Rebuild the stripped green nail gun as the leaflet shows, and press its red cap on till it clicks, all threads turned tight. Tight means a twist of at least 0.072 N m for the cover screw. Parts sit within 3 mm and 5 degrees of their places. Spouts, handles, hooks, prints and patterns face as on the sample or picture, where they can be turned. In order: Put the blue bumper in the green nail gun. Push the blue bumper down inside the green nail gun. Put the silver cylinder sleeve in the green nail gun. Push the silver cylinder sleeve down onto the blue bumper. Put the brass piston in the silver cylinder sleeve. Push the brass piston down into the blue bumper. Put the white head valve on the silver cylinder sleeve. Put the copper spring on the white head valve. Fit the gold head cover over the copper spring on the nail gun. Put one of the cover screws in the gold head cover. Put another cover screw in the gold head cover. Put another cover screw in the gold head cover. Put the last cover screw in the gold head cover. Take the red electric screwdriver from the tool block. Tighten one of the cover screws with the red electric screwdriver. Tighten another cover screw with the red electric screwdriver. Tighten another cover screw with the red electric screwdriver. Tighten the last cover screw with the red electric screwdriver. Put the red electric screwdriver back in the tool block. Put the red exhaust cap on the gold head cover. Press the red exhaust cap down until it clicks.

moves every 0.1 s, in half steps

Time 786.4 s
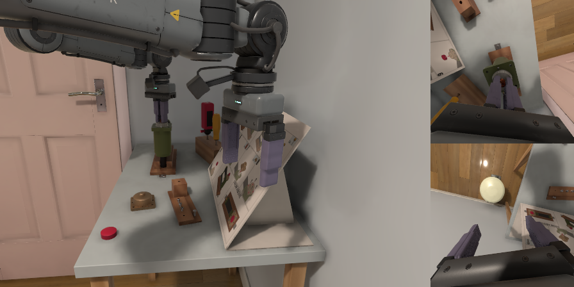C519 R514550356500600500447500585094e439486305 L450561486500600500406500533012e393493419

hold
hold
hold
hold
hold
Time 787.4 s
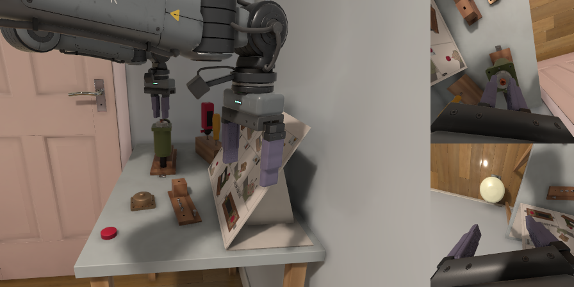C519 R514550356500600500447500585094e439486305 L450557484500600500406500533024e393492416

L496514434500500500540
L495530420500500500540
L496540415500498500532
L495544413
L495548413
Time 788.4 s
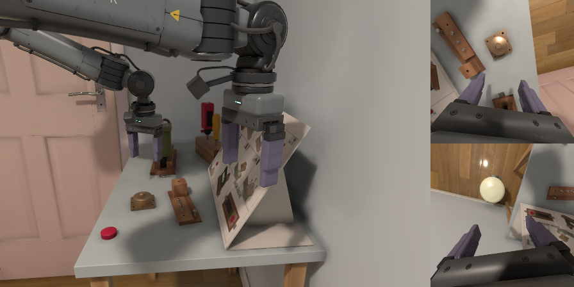C519 R514551356500600500447500585094e439486305 L447580438500600500405500532070e367485425

L496556423e513508508
L498554435e519510500
L498546448e521508493
L498534469e517506493
L498524488e511504494
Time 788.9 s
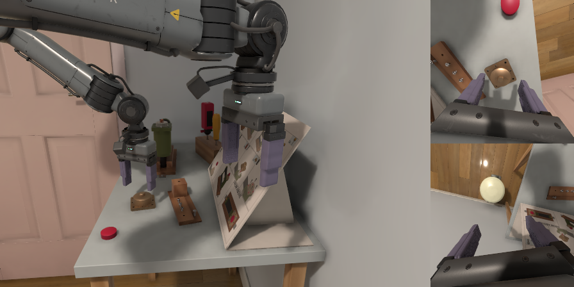C519 R514550355500600500447500585094e439486305 L446593423500600500405500532070e372488425

L499512498e506502498
hold
hold
hold
L503504503500492500500
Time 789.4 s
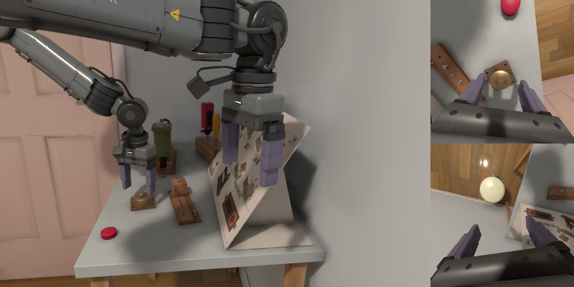C519 R514551356500600500447500585094e439486305 L446595422500600500405500532070e372488425

L504508505500486500500
L504512507500482500500
L505518509500480500500
L506528506500486500500
L503534503
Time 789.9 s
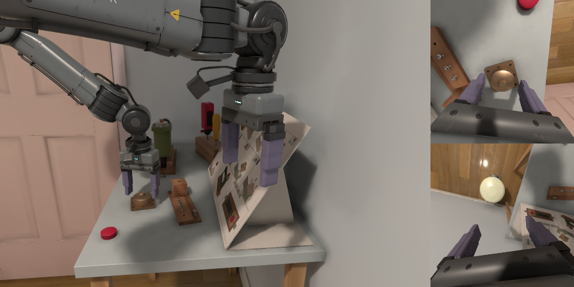C519 R514550356500600500447500585094e439486305 L448601424500600500402500517070e377489422

L499528503
L499518503
L500508500
hold
L499500498
L500500500500500500473
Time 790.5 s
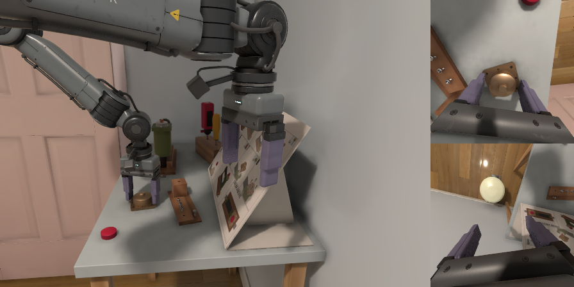C519 R514551356500600500447500585094e439486305 L448604424500600500402500517070e379490421

hold
L500500500
hold
hold
hold
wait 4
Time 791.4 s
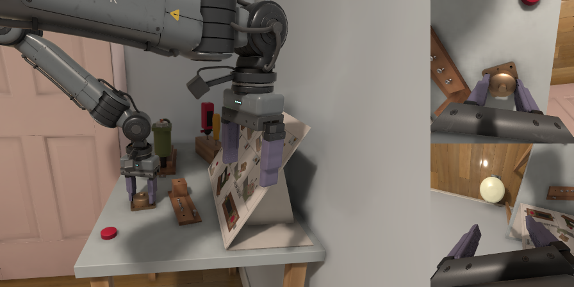C519 R514550356500600500447500585094e439486305 L448604424500600500402500517051e380490421

L500488500500500500490
L499472503
L498450513500502500500
L501430529500504500500
L502420546500506500500
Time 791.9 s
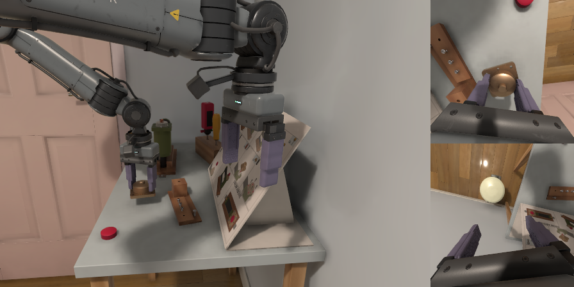C519 R514550355500600500447500585094e439486305 L447596426500600500402500518051e373488422

L503416560500506500500e464486514
L503418568500506500500e476488504
L505422574500504500500e489492485
L506426576500504500500e503498470
L505430580500506500500e519504462
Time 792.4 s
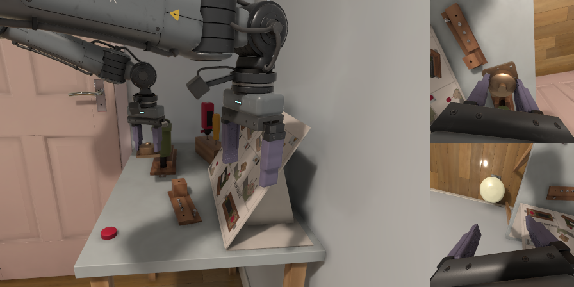C519 R514551356500600500447500585094e439486305 L448573444500600500403500523051e368485420

L504432585500506500500
L505434587501504502500
L505440587501504502500
L504444591500506500500
L504454591500506500500
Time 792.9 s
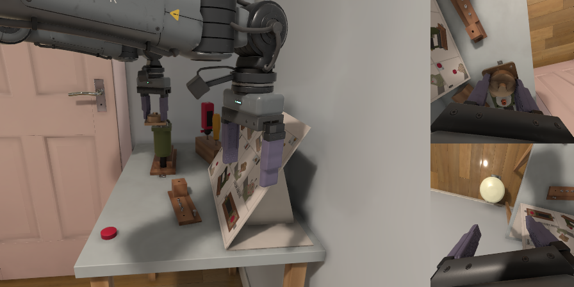C519 R514551355500600500447500585094e439486305 L449554471500600499404501529051e385489409

L505468587
L503494568503504501500
L502516546503506501500
L501526523
L502526508
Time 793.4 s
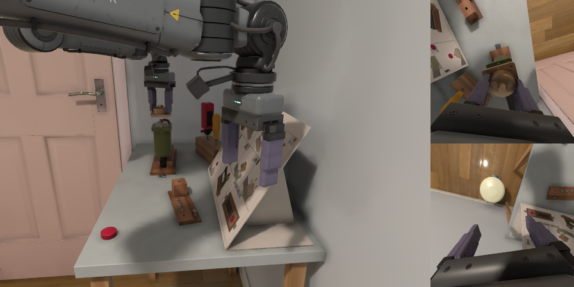C519 R514550356500600500447500585094e439486305 L450553486500600500406500533051e395492416

L500516500
hold
L502500499
hold
hold
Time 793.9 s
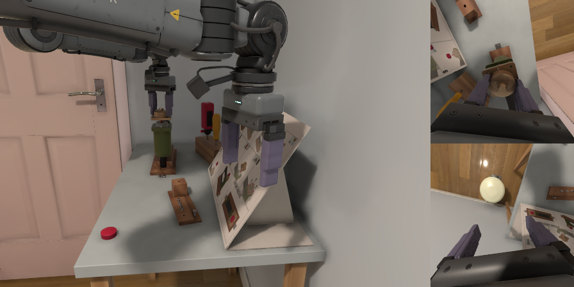C519 R514551356500600500447500585094e439486305 L450555486500600500406500533051e394492417

hold
L500502500
L500506500
L500508500500502500500
L500510500
L500510500
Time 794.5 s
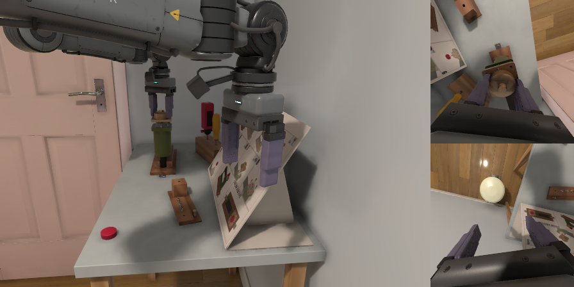C519 R514550356500600500447500585094e439486305 L450557486500600500406500534051e394492417

L498510501
L498510501
L500508500
L500506500
hold
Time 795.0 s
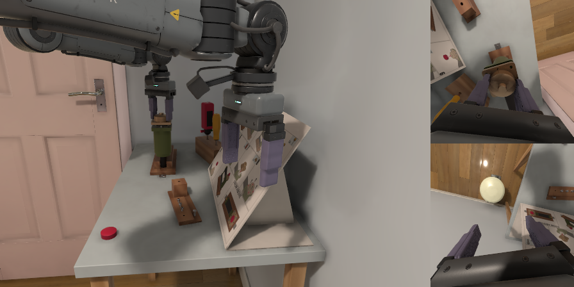C519 R514550356500600500447500585094e439486305 L450559487500600500406500534051e393492418

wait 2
L500506500
L499508498
L499510498
L499514498
L499516498
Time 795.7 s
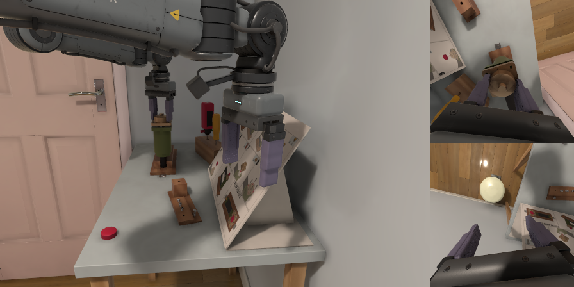C519 R514551356500600500447500585094e439486305 L450560487500600500406500534051e393493418

L500500500
L499498498
hold
hold
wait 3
L499500498
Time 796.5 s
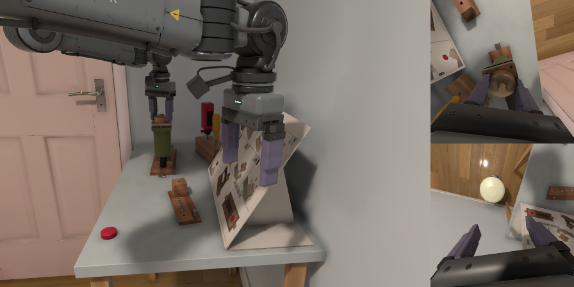C519 R514550356500600500447500585094e439486305 L450560487500600501406500534051e393493418

L499500496
hold
L501500497
hold
L500500500
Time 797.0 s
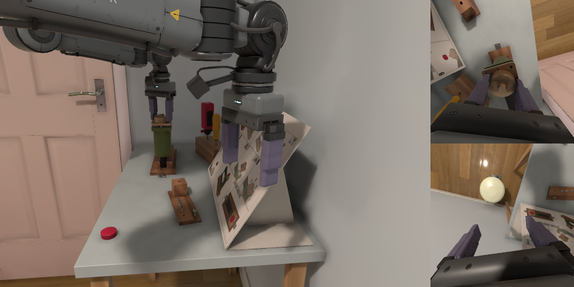C519 R514551356500600500447500585094e439486305 L450560487500600501406500534051e393492419

hold
L499500498
L499502498
L499506498
L499510498
L500500500
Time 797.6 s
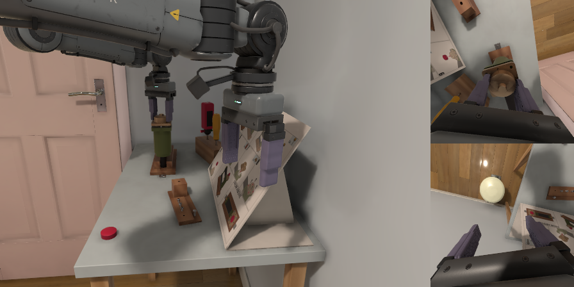C519 R514551356500600500447500585094e439486305 L450560487500600500406500534051e393492418

L499500498
hold
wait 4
L497502499
L497504499
L499506498
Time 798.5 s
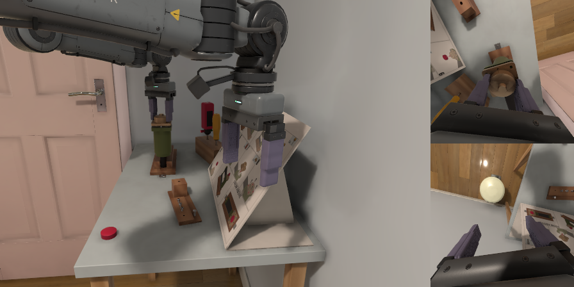C519 R514550356500600500447500585094e439486305 L450560487500600500406500534051e393492418

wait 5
L499506496
hold
L497504499
L496506499
L497506499
L498506501
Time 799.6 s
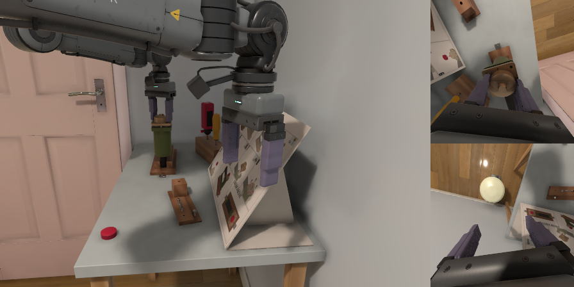C519 R514550356500600500447500585094e439486305 L450560487500600500406500534051e393492418

L501506502
L500506500
L500504500
L501504497
L503504497
L503506495
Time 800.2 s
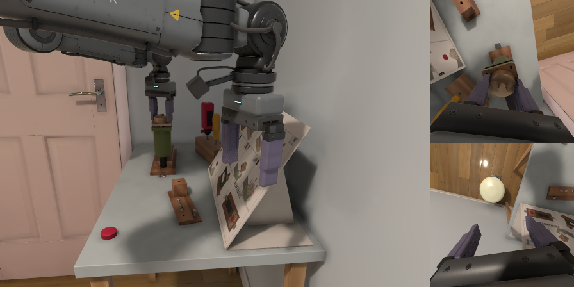C519 R514551356500600500447500585094e439486305 L450560487500600500406500534051e393493419

L500506494
L498506492
hold
L498506492
L495506491
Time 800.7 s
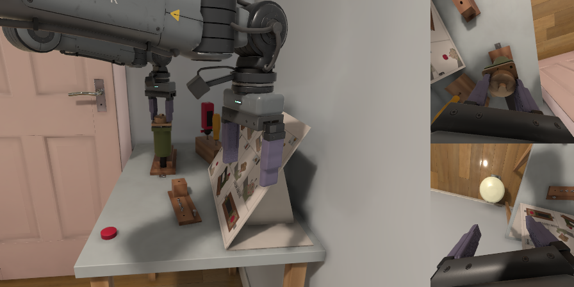C519 R514551356500600500447500585094e439486305 L450560486500600501406500534051e392492418

hold
L494506494
L492508494496500501500
L492508494
L492508496
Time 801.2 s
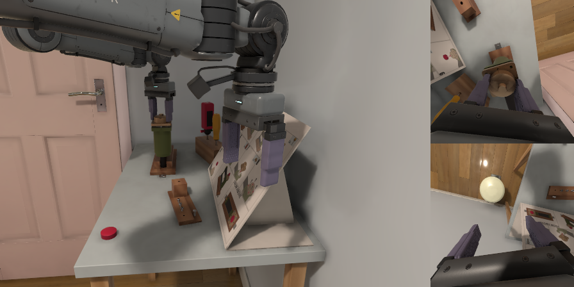C519 R514550356500600500447500585094e439486305 L450560486501600501406500534051e393492418

L491508497
L489508499
L492508501
L494506502
L492506502
